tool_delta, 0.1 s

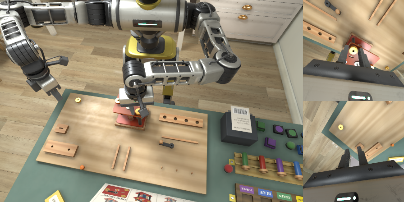R -357 558 381, 0 100 0, 72 0 -69, 24. L -51 592 332, 0 100 0, -100 0 -10, 31. Base. Camera 742, 0 84 54, 100 0 0

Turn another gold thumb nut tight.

R500500500 L500500500500500447500 B500500500
